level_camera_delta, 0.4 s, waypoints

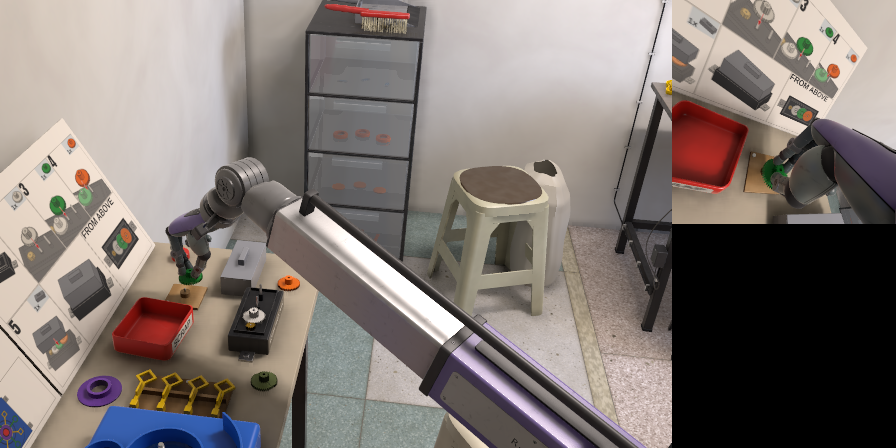R -233 757 1076, 0 100 0, -84 0 54, 7, tips 15 36 121, 24 59 122, 6 58 123, -8 30 71, -17 31 64. Base. Camera 827, 2 52 85, 100 -3 0

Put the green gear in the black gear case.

R581465458500500502493t500505499i500498500m500498499r500500498l501500499 B500500500
